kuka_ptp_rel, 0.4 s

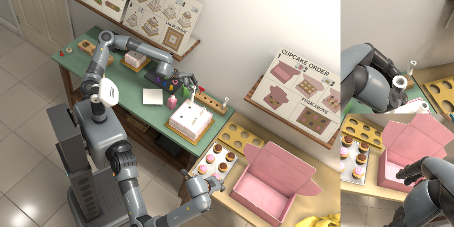R joints -20 68 71 104 -95 106 170, 330 -509 318, 0 0 -100, 100 0 0, 96, tips 17 -13 122, 29 106 123, 6 107 125, -18 107 121. L joints 103 73 -95 103 -104 29 -78, 634 48 248, 22 -70 -67, -95 -30 0, 10, tips 17 -32 124, 24 -58 125, 6 -60 125, -14 -42 56. Torso joints 573. Base. Camera -193 -824 1632, 36 46 -81, 86 -50 10

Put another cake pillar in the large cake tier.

L: PTP_REL {A1 -2.61, A2 -0.63, A3 -0.20, A4 1.57, A5 -7.09, A6 -1.14, A7 5.90}
L: GRIP(0.0)
